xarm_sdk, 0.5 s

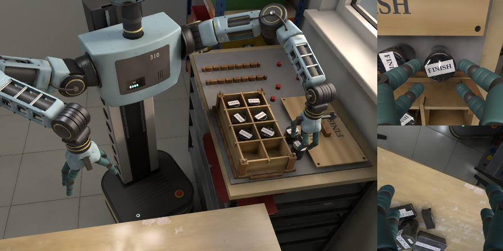R 364 -304 206, 0 0 -100, 0 100 0, 112, tips 19 -66 131, 19 66 131, -19 66 131, -19 -66 131. L 523 402 94, 0 0 -100, 92 -39 0, 44, tips 19 30 131, 19 -30 131, -19 -30 131, -19 30 131. Base. Camera 956 -366 980, -58 38 -72, 53 85 2
right.set_servo_cartesian([363.6, -303.9, 206.5, 179.9, -0.1, -180.0])
right.set_gripper_position(850)
right.move_thumb(18.6, -65.8, 131.2)
right.move_index(18.6, 65.7, 131.2)
right.move_middle(-18.6, 65.7, 131.2)
right.move_ring(-18.6, -65.7, 131.2)
left.set_servo_cartesian([522.6, 402.5, 93.7, -179.8, 0.0, 66.8])
left.set_gripper_position(338)
left.move_thumb(18.6, 30.2, 131.3)
left.move_index(18.6, -30.5, 131.1)
left.move_middle(-18.6, -30.3, 130.8)
left.move_ring(-18.6, 29.8, 130.7)
base.move(0.0, 0.0, 0.0)

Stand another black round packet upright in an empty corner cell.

right.set_servo_cartesian([363.6, -303.7, 206.5, 179.9, -0.1, -180.0])
left.set_servo_cartesian([522.8, 403.5, 75.0, -179.8, -0.1, 66.9])
left.set_gripper_position(340)
left.move_thumb(18.6, 30.1, 131.4)
left.move_index(18.6, -30.4, 131.2)
left.move_middle(-18.6, -30.0, 130.8)
left.move_ring(-18.6, 29.9, 130.8)
base.move(-0.2, 0.1, 0.0)
